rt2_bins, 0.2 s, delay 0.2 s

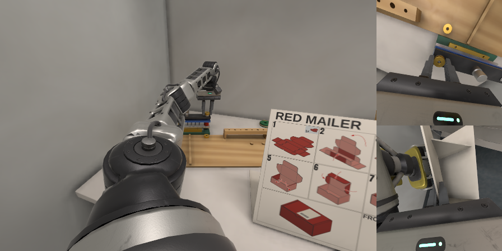R 242 -111 174, -46 35 -81, 87 0 -49, 3. L 346 696 116, 0 0 -100, -98 19 0, 26. Base. Head 74 29. Camera 66 87 404, 25 84 -48, 96 -28 0

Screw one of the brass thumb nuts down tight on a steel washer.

0 128 128 128 128 128 128 255 128 128 128 128 128 124 207 128 128 128 128 128
